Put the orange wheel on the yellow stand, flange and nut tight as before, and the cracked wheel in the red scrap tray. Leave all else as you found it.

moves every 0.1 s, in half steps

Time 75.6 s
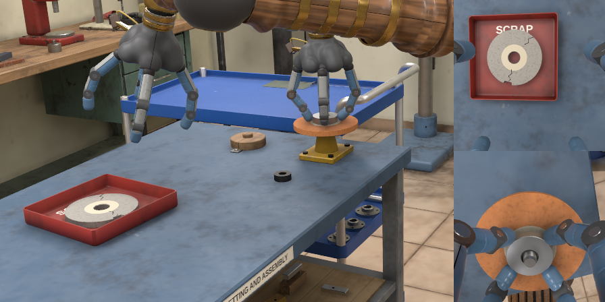C518 R544617675500600500599500486055t500463679i538500679m500538679r463500679e644541704 L446591606468593516495482598169t500594679i595500679m500406679r406500679e492523493

R477444467t500498499i502500499m500501499r498500499
R456466437t500497500i503500500m500503500r496500500
R441484420t500497500m500504500r496500500e419498453
R436494418t500497501i502500501m500503501r497500501e417498446 Le495510503
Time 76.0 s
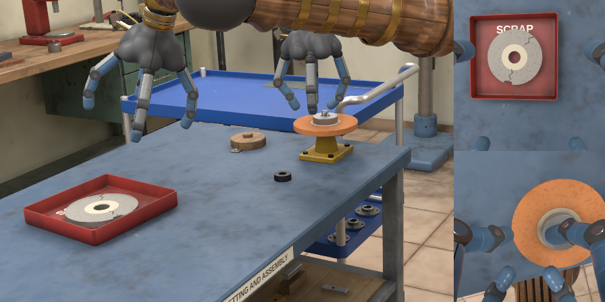C518 R535609664500600500599500486059t500460678i540500678m500539678r461500678e634537698 L446591606468593516495482598169t500594679i595500679m500406679r406500679e492523493

R436498416i502500501e416504442
R438502417e422508440
R444522424m500501500r499500500e428514441
R453546434
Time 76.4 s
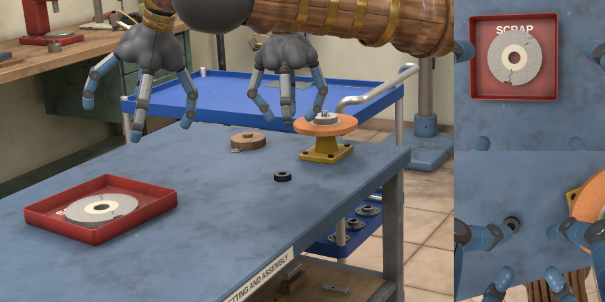C518 R520611646501600500599499486063t500458679i541500679m500541679r459500679e617538685 L446591606468593516495482598169t500594679i595500679m500406679r406500679e492524493

R470568458
R487576481
R499550496
R504516499
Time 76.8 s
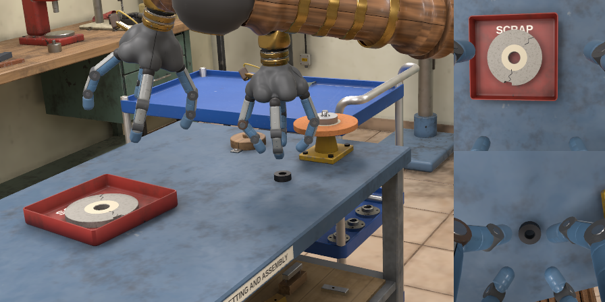C518 R515625640501600500599499486064t500458679i541500679m500542679r458500679e612547681 L445591606468593516495482598169t500594679i595500679m500406679r406500679e492524493

hold
hold
hold
hold
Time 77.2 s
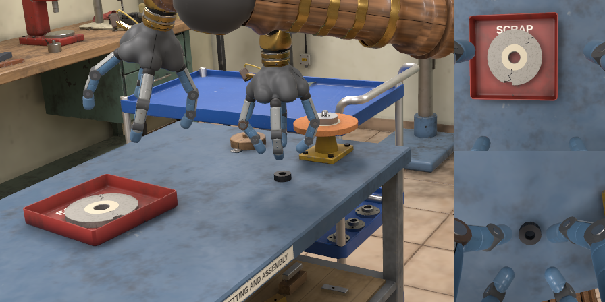C518 R515625640500600500599500486064t500458679i541500679m500542679r458500679e612547681 L446591606468593516495482598169t500594679i595500679m500406679r406500679e492524493

R504498501e497498497
R505498503e497496497
hold
hold
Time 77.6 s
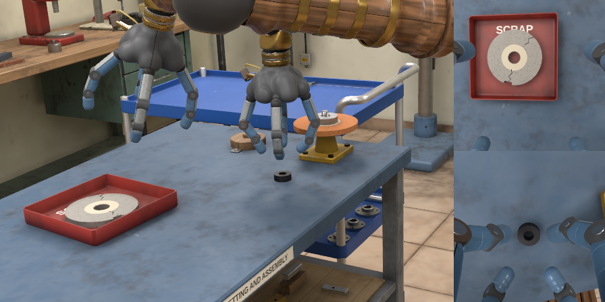C518 R516625640500600500599500486064t500458679i541500679m500542679r458500679e612546681 L446591606468593516495482598169t500594679i595500679m500406679r406500679e492524493

hold
R501524498t500505500i495500500m500495500r505500500e492514494
R501548498e492524492
R503556497t500505500i495500500r505500500e492530492
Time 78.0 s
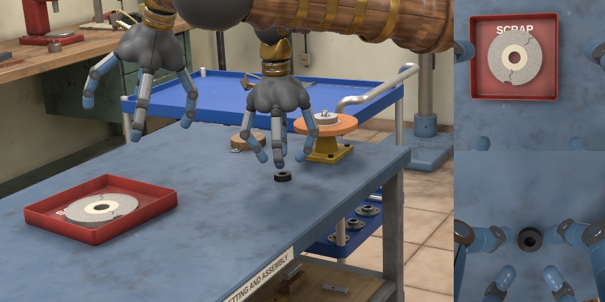C518 R516632640500600500599500486056t500463679i537500679m500538679r462500679e611548681 L446591606468593516495482598169t500594679i595500679m500406679r406500679e491523493

R504550499t500502499i497500499m500497499r503500499e494534493
R502536499t500505498i493500497m500493497r507500497e494526493 L502494499
R504524499t500504500i495500500m500496500r505500500e494516493
R504514499i497500501r503500501
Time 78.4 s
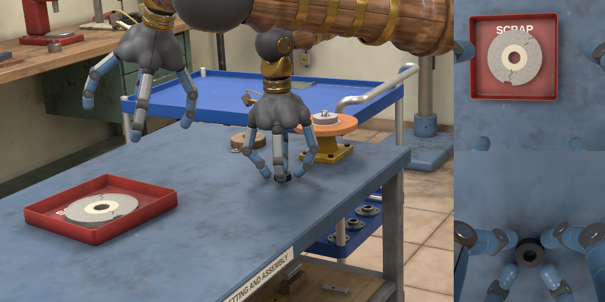C518 R516640640500600500599500486047t500467678i532500677m500533677r467500677e611553680 L445591606468593516495482598169t500594679i595500679m500406679r406500679e492523493

R502504499t500502502i499500502m500499502r501500502
Rt500503501i498500501m500497501r503500501
Rt500502499i496500499m500497499r504500499
Rt500506497i491500496m500491496r509500496
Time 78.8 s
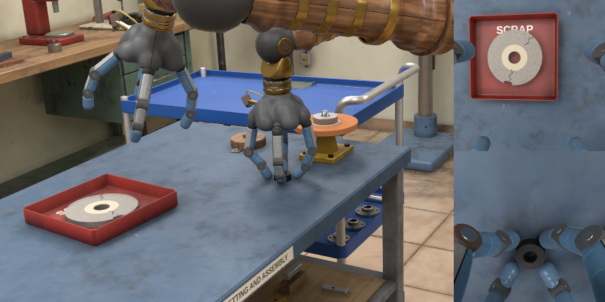C518 R515640640500600500599500486042t500470679i530500679m500531679r470500679e611554680 L446591606468593516495482598169t500594679i595500679m500406679r406500679e491523493

Rt500509496i486500494m500487494r513500494
Rm500489496
Rm500492497
hold
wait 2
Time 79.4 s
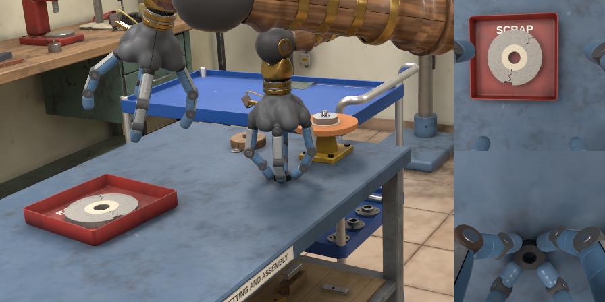C518 R515640640500600500599500486033t500474677i526500677m500527677r474500677e611554680 L445591606468593516495482598169t500594679i595500679m500406679r406500679e492523493

R504468499
R504434499
R504406501e498452499 Le497504503
R505394503e499442498
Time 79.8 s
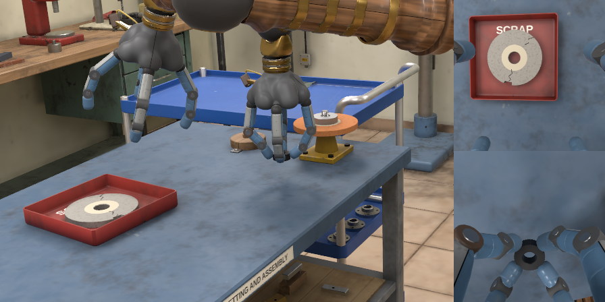C518 R516625640499600500599501486033t500474677i526500677m500527677r474500677e612548681 L445591606468593516495482598169t500594679i595500679m500406679r406500679e491523493

R517394516e510444508
R530408533e524454520
R547438560e543470538
R564472578e562488552
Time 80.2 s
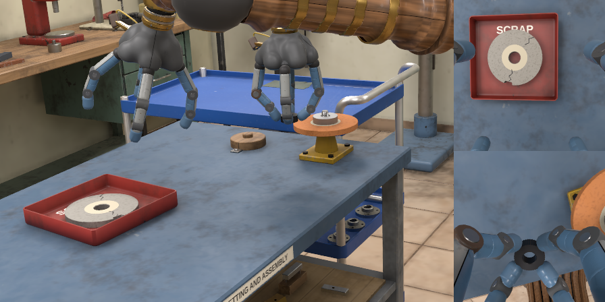C518 R523609650499600500599501486033t500474677i526500677m500527677r474500677e619537687 L446591606468593516495482598169t500594679i595500679m500406679r406500679e491523493

R571492587e571498556
R571498587e567504550
R568500583e566506544
R564502576e564504539
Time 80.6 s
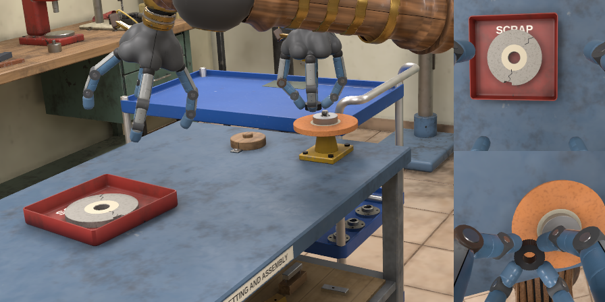C518 R536609666499600500599501486033t500474677i526500677m500527677r474500677e636536699 L446591606468593516495482598169t500594679i595500679m500406679r406500679e491523493

R549508557e547510527
R533514539e527512516
R517512518
hold
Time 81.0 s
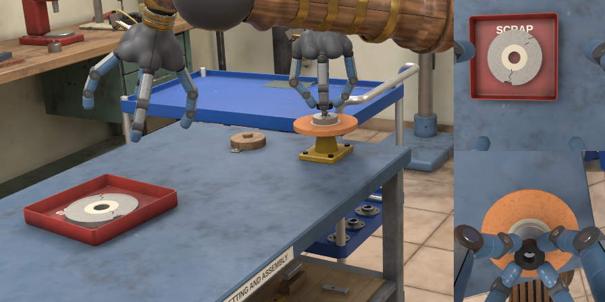C518 R544612675499600500599500486033t500474677i526500677m500527677r474500677e645538704 L445591606468593516495482598169t500594679i595500679m500406679r406500679e491523493

hold
hold
R504500499
R506504498
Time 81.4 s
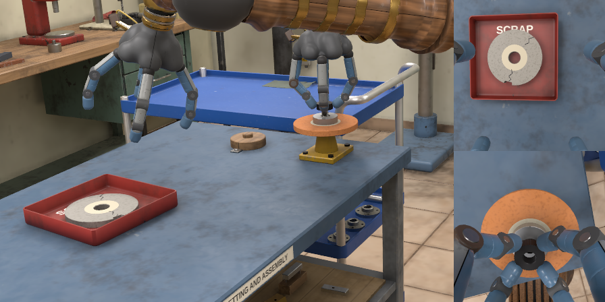C518 R544612675500600500599500486033t500474677i526500677m500527677r474500677e645538704 L445591606468593516495482598169t500594679i595500679m500406679r406500679e491523493

R504510499
R502512499
R502510499
R504506499500504500500
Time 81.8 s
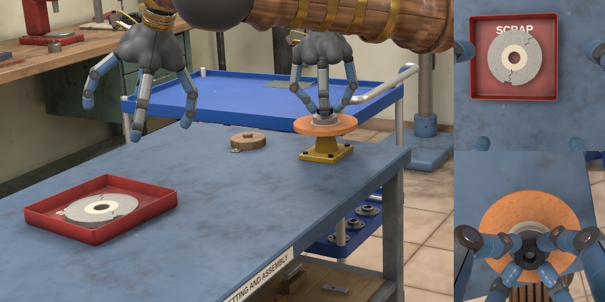C518 R544615675500600500599500485033t500474677i526500677m500527677r474500677e645539704 L445591606468593516495482598169t500594679i595500679m500406679r406500679e491523493

R504502499500528500500
R504502499500554500500e495498497
R504502499500576500500
R504502499500590500500i491502496r508501497e495496497
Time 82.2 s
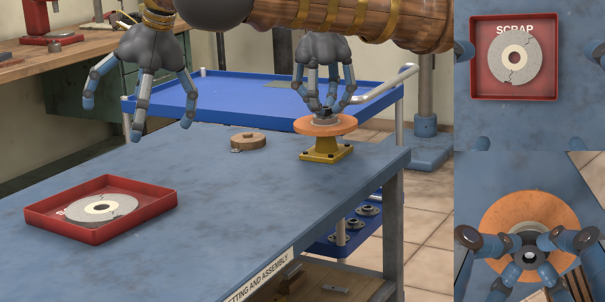C518 R544615675500600500583500444033t500474677i526499677m501527677r474500677e645539704 L445591606468593516495482598169t500594679i595500679m500406679r406500679e491523493

R504502499500596500500
R504502499500598500500e493494496
R504502499500598500500
R504502499500596500500e495496497
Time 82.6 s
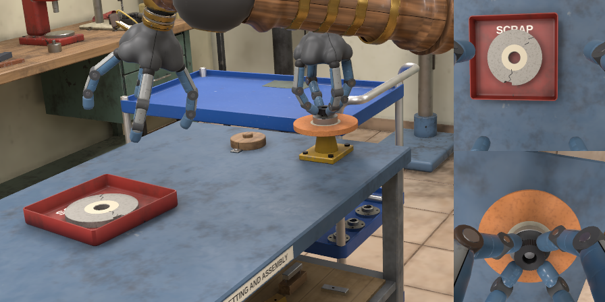C518 R544615675500600501532500405033t500474677i526499677m501527677r474500677e645537704 L446591606468593516495482598169t500594679i595500679m500406679r406500679e491523493

R504502499498596501500e495492497
R504502499500598500500
R504502499500598500500e493496496
R501502498500596500500
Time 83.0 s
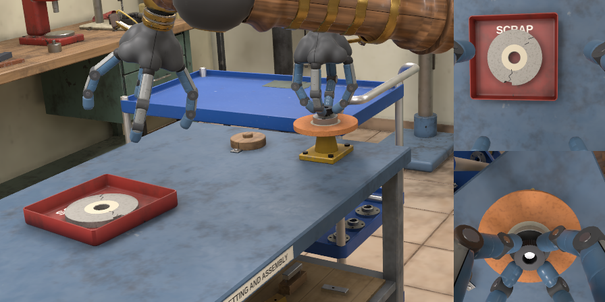C518 R544615675500600500453500412033t500474677i526500677m501527677r474501677e645534703 L446591606468593516495482598169t500594679i595500679m500406679r406500679e491523493

R501502498500596500500e493496496
R504502499498596501500e493490496
R504502499498596501500
R502502499500596500500e493496496
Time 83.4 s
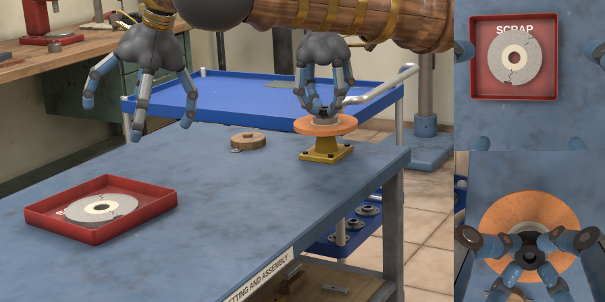C518 R544615675500600500406500466033t500474677i526500677m501527677r474501677e645532703 L445591606468593516495482598169t500594679i595500679m500406679r406500679e491523493

R501502498500598500500i490502496m499492496r509499496e492488494
R501502498500598500500
R502502499500596500500e495492495
R502502499501596502500
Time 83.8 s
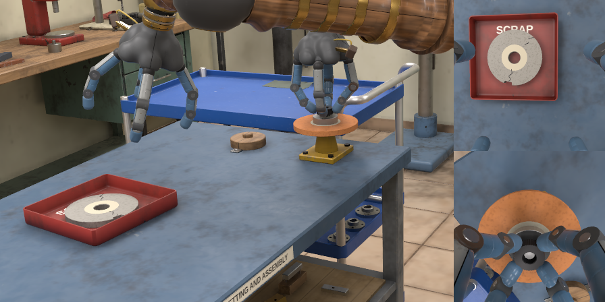C518 R544615675500600500407500537033t500474677i526500677m500527677r474500677e644529702 L446591606468593516495482598169t500594679i595500679m500406679r406500679e491523493

R502502499501596502500e495490495
R504502499500596500500
R502502499500598500500e497486495
R502502499501598502500
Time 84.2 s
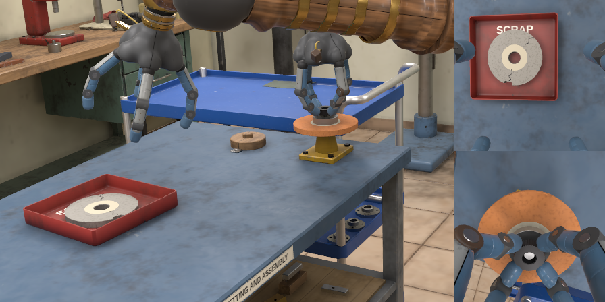C518 R544615675500600500456500590033t500474677i526500677m499527677r473500677e644525701 L445591606468593516495482598169t500594679i595500679m500406679r406500679e491523493

R504502499501596502500e497486495
R504500501498596501500
R502500501498594501500e494488493
R504502499500564500500
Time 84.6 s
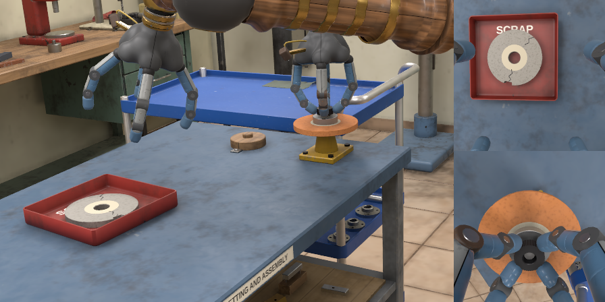C518 R544615675500600500517500598033t500474677i526500677m500527677r473500677e643522700 L445591606468593516495482598169t500594679i595500679m500406679r406500679e491523493

R504500499
R504500499500504500500
Rm500492497r509501496
R504502499t500504499i492501497m500493498r508501497
R504500499501502502500t500501500i497500499m500497499r503500499
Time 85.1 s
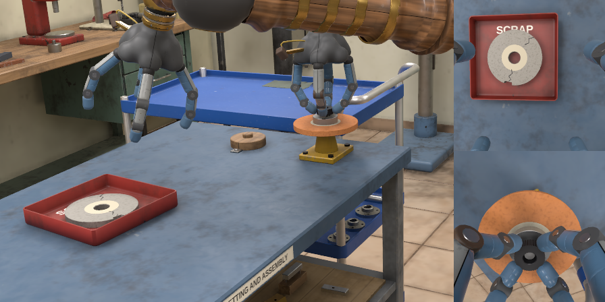C518 R544615675500600500528500596033t500474677i526500678m500527677r474500677e643521700 L445591606468593516495482598169t500594679i595500679m500406679r406500679e491523493

R504500499501504502500t500499500i501500500m500500499r500499500
R504500501500504500500m500501500r499500500
Rt500498500i501500500m500502500r498500500
R502498499500470500500t500498500i502500500m499502500r497500500e499544511
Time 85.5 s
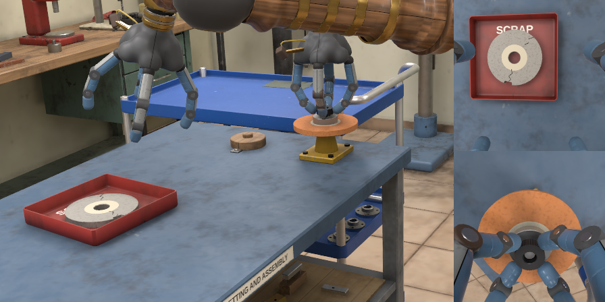C518 R544615675500600500531500595036t500472678i528500678m500528677r472500678e644521700 L445591606468593516495482598169t500594679i595500679m500406679r406500679e491523493

R501496498500428500500t500495500i505500500m500505500r495500500e502598522
R504498501500406500500t500491501i510500501m500509501r492500501e501600518
R504500501500402500500t500492501r492500501
R502498499502404499500t500494501r494500501
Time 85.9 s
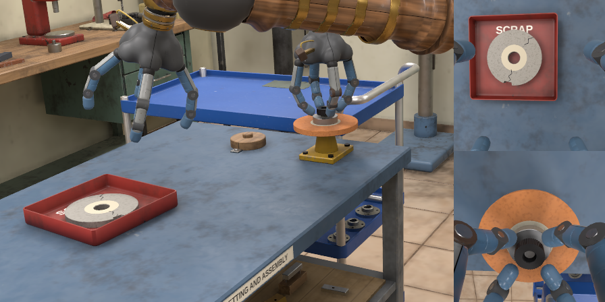C518 R544615675500600499468501595052t500464678i536500679m500536678r465500678e645537704 L446591606468593516495482598169t500594679i595500679m500406679r406500679e491523493

R501498498502406499500m500502501e493510498
R501498498500406500500i501500500m500501501r498500500
R502498499500406500500e498506499
R504500501500406500500
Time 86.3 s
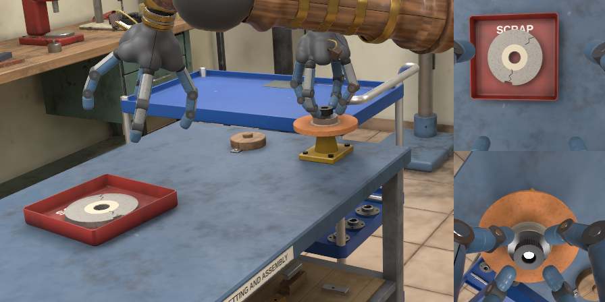C518 R544615675500600500413500550057t500462679i538500679m500539679r462500679e645539704 L445591606468593516495482598169t500594679i595500679m500406679r406500679e491523493

R504498499500406500500e493508498
R504498499500406500500
R502498499500406500500e498506499
R502500499500406500500
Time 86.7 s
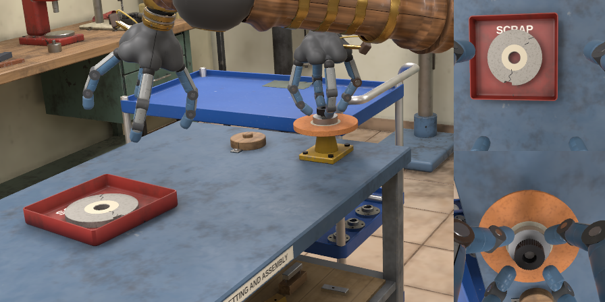C518 R544615675500600500402500480057t500462679i538500679m500539679r461500679e645540704 L446591606468593516495482598169t500594679i595500679m500406679r406500679e491523493

R502498499500406500500e491506496
R504498499500406500500
R504498499501406502500e493506498
R504500499501406502500
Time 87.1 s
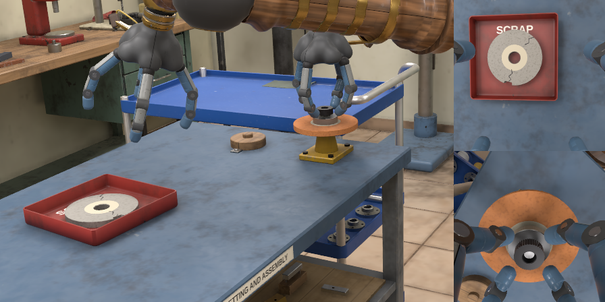C518 R544615675500600500440500420057t500462679i538500679m500539679r461500679e645542704 L446591606468593516495482598169t500594679i595500679m500406679r406500679e491523493

R502498499500406500500e498506499
R502498499500406500500
R502498499500406500500e491504496
R504500499500404500500t500504500i496500500m500496500r503500500
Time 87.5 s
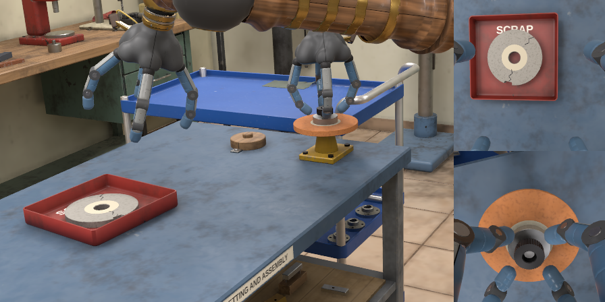C518 R544615675500600499508499400057t500462679i538500679m500539679r461500679e645543704 L445591606468593516495482598169t500594679i595500679m500406679r406500679e491523493

R504498499501404502500t500509500i490500500m500490500r509500500e498502499
R504498499501410502500t500512500i488500500m500488500r511500500
R504496499502442501500t500507500i494500500m500493500r511500500
R502498499500476500500t500505500i494500500m500494500r505500500
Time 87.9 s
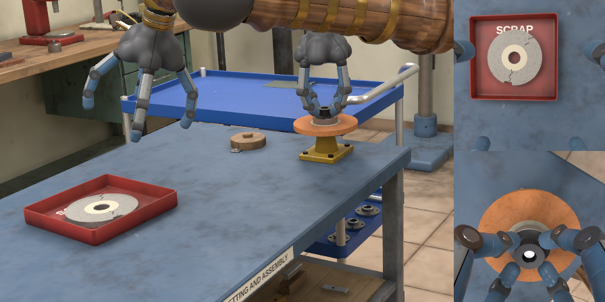C518 R544614675500600500564500423037t500472679i529500679m500529679r471500679e645543704 L445591606468593516495482598169t500594679i595500679m500406679r406500679e491523493

R502500499500492500500t500501499i498500499m500498499r501500499
R502498499500500500500t500505498i492500497m500493497r505500497
R504498499500534500500t500508496i487500494m500488494r511500495
R504498499500572500500t500509496i487500494m500488494r511500495e498500499
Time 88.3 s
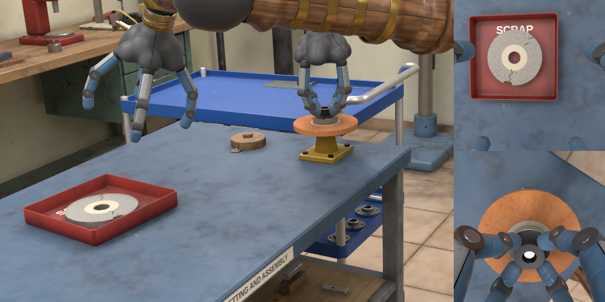C518 R544615675500600500559500419034t500473679i527500679m500527679r473500678e645544704 L445591606468593516495482598169t500594679i595500679m500406679r406500679e491523493

R502498499501592502500i487500494m500487494r511499495e498494499
R502498499500596500500t500510495i486500493m500486493r512499494
R504498499500594500500t500511494i483500491m499483491r515499492e495496497
R502498499500594500500i483501491
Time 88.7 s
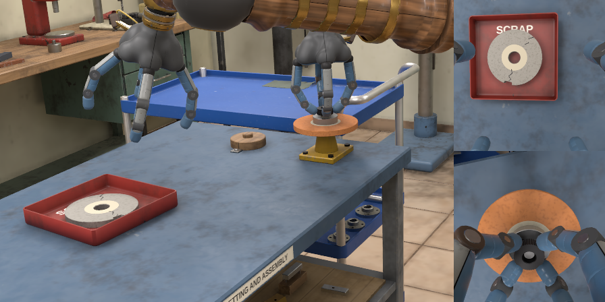C518 R544615675500600500492500400032t500474678i526500679m500526678r474500678e645542704 L446591606468593516495482598169t500594679i595500679m500406679r406500679e491523493

R502496499500596500500m500484492e495496497
R504496499500596500500r514500493
R504496499500594500500e498498499
R502496499500594500500
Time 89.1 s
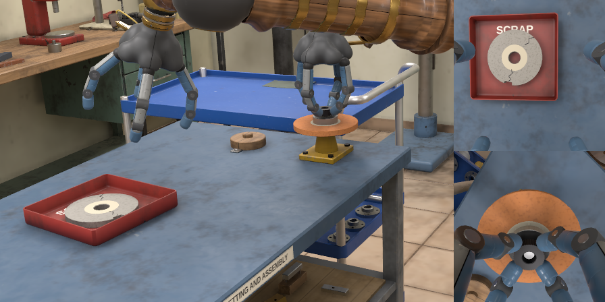C518 R544615675500600500428500431032t500474678i526500678m500526678r474500678e645542704 L445591606468593516495482598169t500594679i595500679m500406679r406500679e491523493

R502496499500594500500e495498497
R504496499501594502500e495492497
R504496499501596502500
R504496499500596500500e495496497
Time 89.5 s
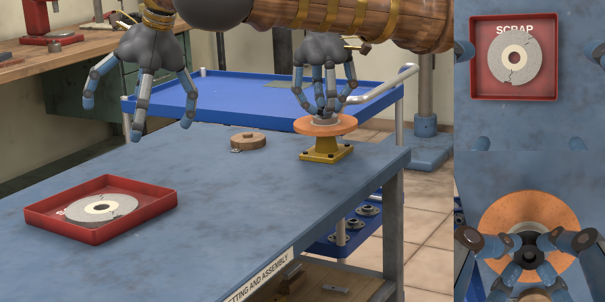C518 R544615675500600501401500487032t500474678i526500678m500526678r474500678e645540704 L446591606468593516495482598169t500594679i595500679m500406679r406500679e491523493

R504496499498594501500
R502496499500594500500e493494496
R504496499500594500500
R504496499500594500500e495494497
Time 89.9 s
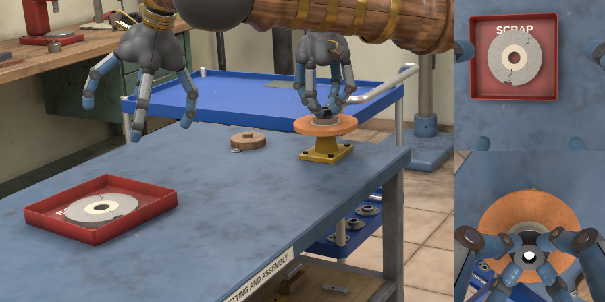C518 R544615675500600500423500563032t500474678i526500678m500526678r474500678e645539704 L445591606468593516495482598169t500594679i595500679m500406679r406500679e491523493

R504496499500594500500
R504496499500596500500e495496497
R504496499501596502500e495494497
R504496499501594502500e495492497
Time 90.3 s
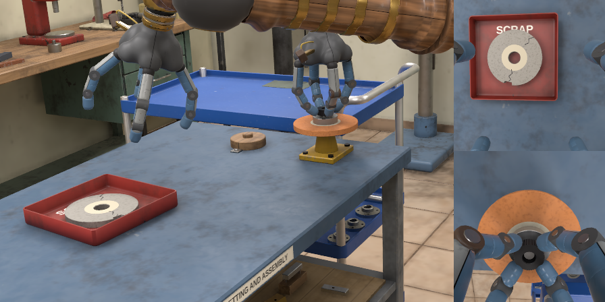C518 R544615675500600500485500599032t500474678i526500678m500526678r474500678e645537704 L445591606468593516495482598169t500594679i595500679m500406679r406500679e491523493

R504496499500590500500
R504496499500558500500m499484492r514498493e495498497
R504496499500520500500
hold
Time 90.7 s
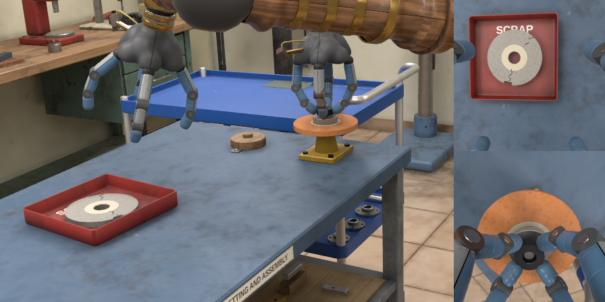C518 R544615675500600500528500596032t500474678i526500678m500526678r474500678e645536703 L445591606468593516495482598169t500594679i595500679m500406679r406500679e491523493

hold
R504496499500502500500t500506498i491500496m500491496r508499497
R504496499500504500500t500501500i499500500m500499500r501500500
R504496499500504500500t500499500i501500500m500501500r499500500
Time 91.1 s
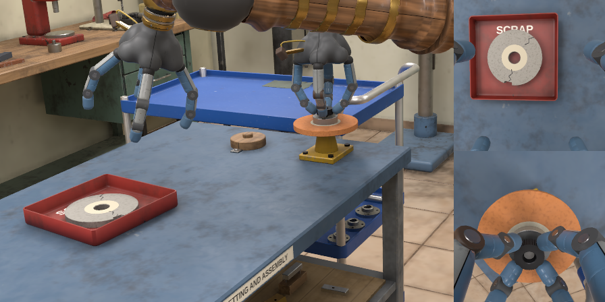C518 R544615675500600500530500595034t500473679i527500679m500526679r473500678e644536703 L445591606468593516495482598169t500594679i595500679m500406679r406500679e491523493

R504498499501498502500t500499500i501500500m500501500r499500500
R502498499500464500500t500498499i501500499m500502499r498500499e498504499
R502498499500426500500t500497499i502500499m500502499r497500499
R502498499500408500500t500492499i509500499m500509499r491500500e496512499
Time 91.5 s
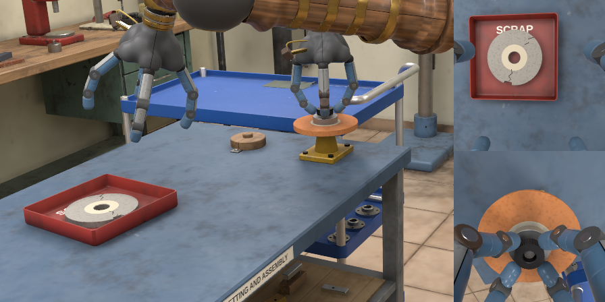C518 R544615675500600500503500600038t500471678i528500678m500529678r471500677e645537704 L446591606468593516495482598169t500594679i595500679m500406679r406500679e491523493

R504498499500404500500t500491500i511500500m500510500r490500501
R504498499500404500500t500493501i509500501m500508501e496512499
R504500499500406500500i504500501r496500501e493508498
R502498499500406500500m500502501
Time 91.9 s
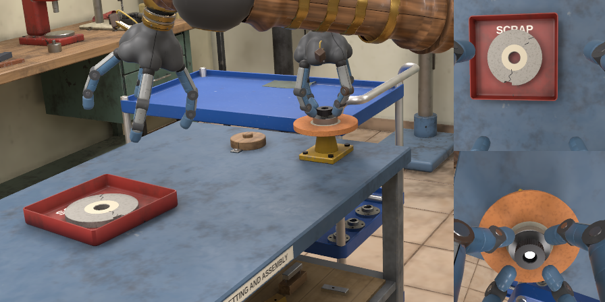C518 R544615675500600500435500576056t500462678i538500679m500538679r462500678e645538704 L446591606468593516495482598169t500594679i595500679m500406679r406500679e491523493

R502498499500406500500e493510498
R502498501500406500500
R502498501500406500500e491506496
R504500499500406500500
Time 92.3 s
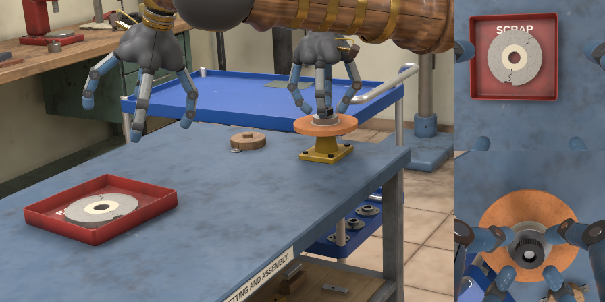C518 R544615675500600500401500514057t500462679i539500679m500539679r461500679e645540704 L446591606468593516495482598169t500594679i595500679m500406679r406500679e491523493

R504498499500406500500e493508498
R504498499500406500500
R502498499500406500500e491506496
R501500498500406500500
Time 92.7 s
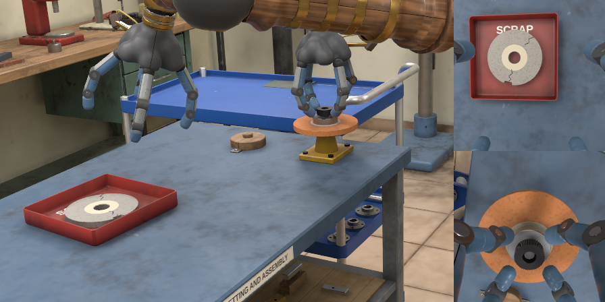C518 R544615675500600500416500445057t500462679i539500679m500539679r461500679e645541704 L446591606468593516495482598169t500594679i595500679m500406679r406500679e491523493

R502498499501406502500e498504499
R504498499501406502500
R504496499500406500500e498506499
R504498499500406500500
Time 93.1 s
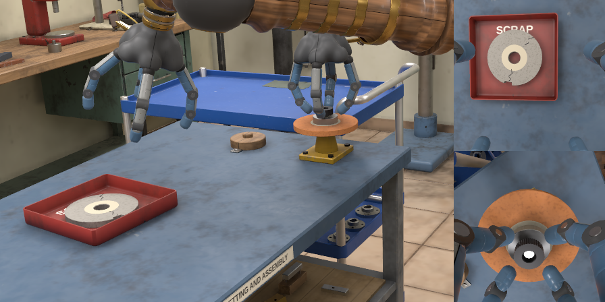C518 R544614675500600499474499404057t500462679i539500679m500539679r461500679e645542704 L445591606468593516495482598169t500594679i595500679m500406679r406500679e492523493

R504500499502406499500e491504496
R502500499502406499500t500504500i495500500m500495500r504500500
R502498499501406502500t500510500i490500500m500490500r510500500e498502499
R504498499501412502500t500512500i488500500m500487500r512500500
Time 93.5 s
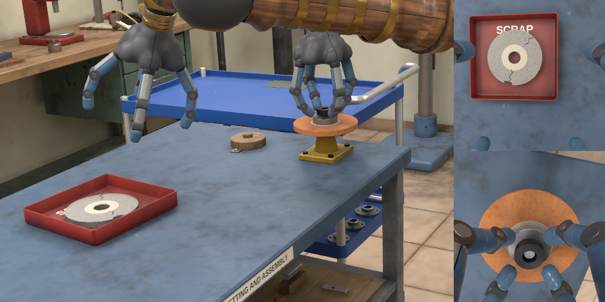C518 R544615675500600500544500410050t500466679i535500679m500535679r465500679e645543704 L445591606468593516495482598169t500594679i595500679m500406679r406500679e491523493

R504496501500444500500t500503500i498500499m500498499r502500499
R502498501500478500500t500504498i492500497m500492497r507500497
R502500499500492500500t500508496i488500494m500488494r512500494
R503498497500502500500t500513494i481500492m500481492r519500492
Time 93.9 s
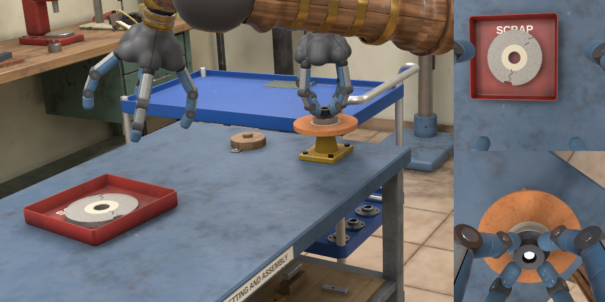C518 R544615675500600500567500426034t500473678i527500677m500527678r473500677e645544704 L446591606468593516495482598169t500594679i595500679m500406679r406500679e492523493

R504498499500538500500r516500493e498496499
R502498499501576502500
R502498499500592500500e495496497
R504498499500594500500
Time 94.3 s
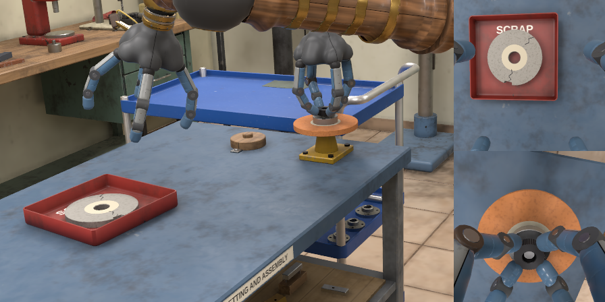C518 R544615675500600500526500403032t500474677i526499678m500526678r474500677e645543704 L446591606468593516495482598169t500594679i595500679m500406679r406500679e491523493

R502498499500596500500
R502498499500596500500e495496497
R504498499500594500500
R504498499500594500500
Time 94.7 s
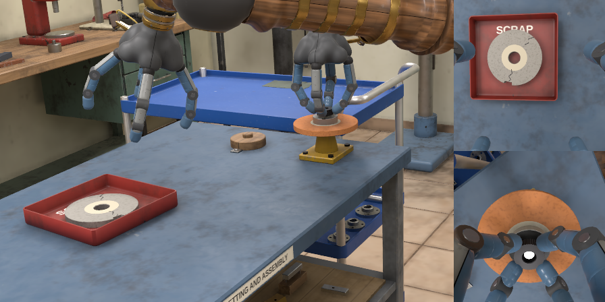C518 R544615675500600500455500410032t500474678i526500678m500526678r474500677e645542704 L445591606468593516495482598169t500594679i595500679m500406679r406500679e491523493

R502498499500596500500e495496497
R502498499500596500500
R504498499500594500500e495494497
R504498499500594500500
